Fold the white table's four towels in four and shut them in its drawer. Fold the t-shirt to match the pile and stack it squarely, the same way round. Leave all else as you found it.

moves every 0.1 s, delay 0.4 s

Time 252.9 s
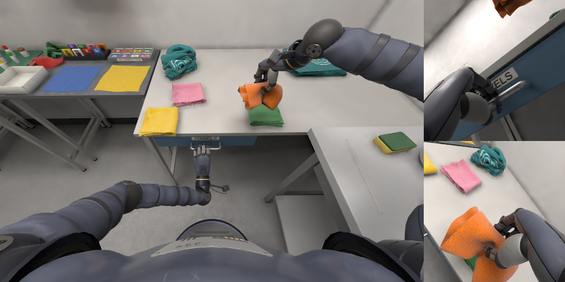C557 R546590363500600500456500590018t519535623i520568625m504568624r488565622l472566609e620546291 L495663346497528596501596473000t516460622i521447623m504444623r488444622l472441609e437622277 E500556

Ll501503499
L500496498l501503499
hold
L500496497t506466480
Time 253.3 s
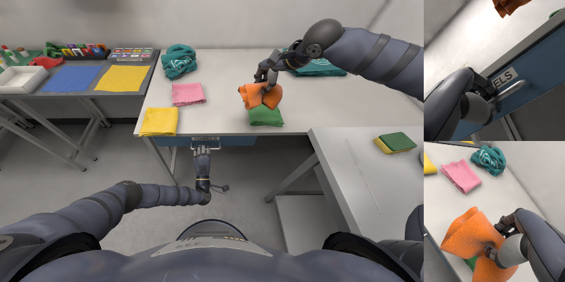C557 R546590363500600500456500590018t519535623i520568625m504568624r488565622l472566609e620546291 L495663346497527596501596473000t516458622i521448623m504447622r488444622l472441609e438622277 E500556

L500496494l500502500
L500496491
L500496488
L500496487m501502499l501504499
L500496487
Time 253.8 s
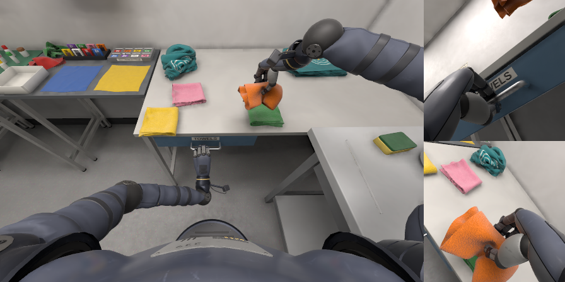C557 R546590363500600500456500590018t519535623i520568625m504568624r488565622l472566609e620546291 L495663345497528596501596472000t515459622i517448622m504448622r488446622l472442609e437622276 E500556

L500496487
L500497486e494504491
L499497486e494505489
L499496486e494504490
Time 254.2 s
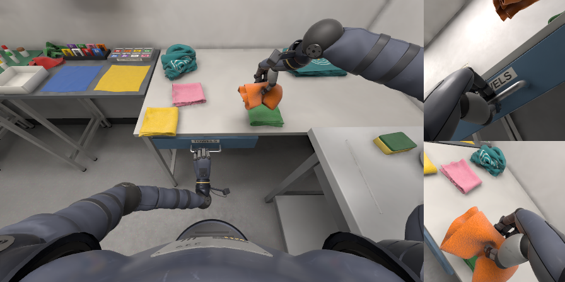C557 R546590363500600500456500590018t519535623i520568625m504568624r488565622l472566609e620546291 L495663341497528596501596472000t515459622i517448622m504448622r488446622l471442609e437623275 E500556

L500496487e495503492
L500497487
L499497487
L499496486
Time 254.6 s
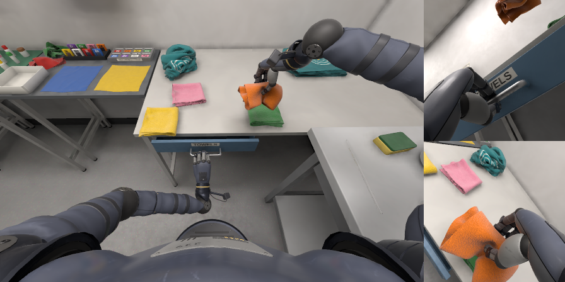C557 R546590363500600500456500590018t519535623i520568625m504568624r488565622l472566609e620546291 L495663337497528596500596472000t515459622i517448622m505448622r488446622l471442609e435624272 E500556

L500496488i502516493l500504499
L500497491
L500497493i501515493
Li498512494l499504499
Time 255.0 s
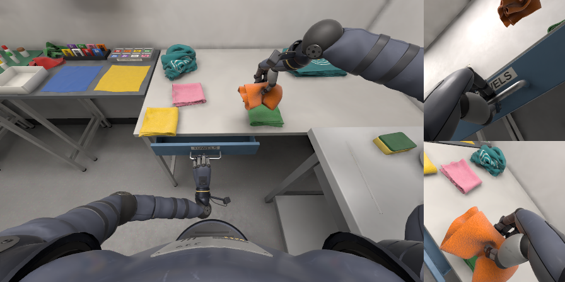C557 R546590363500600500456500590018t519535623i520568625m504568624r488565622l472566609e620546291 L495663332497528596500596472000t515459622i517448622m505448622r488446622l471442609e434626269 E500556

hold
hold
Li498513493l500503499
B496500500
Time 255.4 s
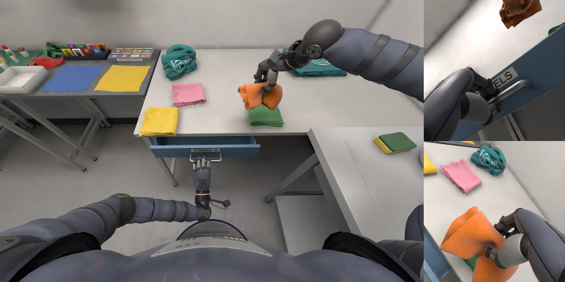C557 R546590363500600500456500590018t519535623i520568625m504568624r488565622l472566609e620546291 L495663330497527596501596473000t516459622i523449623m505448622r488446622l472443609e433626268 E500556

Lt505466480i500514493 B485500500
Li502516492l501505499 B470500501
Lt506466480m500504499r500502500 B456500501
Lt504466480i496513494 B448500501
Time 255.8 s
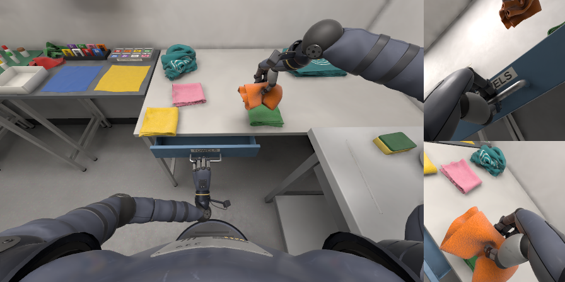C557 R546590363500600500456500590018t519535623i520568625m504568624r488565622l472566609e620546291 L495664330497527596500596473000t515458622i519448623m505448622r488446622l471442609e433626268 E500556

Li499516492m500503499l501506498 B445500501
B449500501
Li497514493r501506497 B457500501
Li496512494 B470500500
